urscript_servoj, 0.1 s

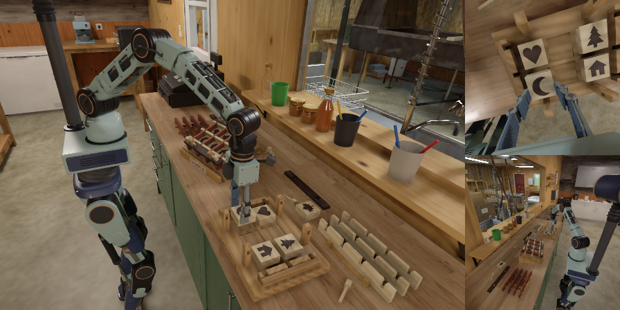R joints 52 49 -8 72 6 59 -60, 361 -511 89, -1 0 -100, 0 -100 0, 57. Torso joints 442. Base. Camera 64 -1110 650, 36 80 -49, 92 -40 2
servoj([0.9142, 0.8517, -0.1353, 1.2628, 0.1101, 1.0378, -1.0556])
rq_move(149)
set_torso([0.442])
set_base([0.000, 0.000, 0.0000])

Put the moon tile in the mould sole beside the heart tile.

servoj([0.9172, 0.8701, -0.1325, 1.2742, 0.1121, 1.0068, -1.0587])
rq_move(165)
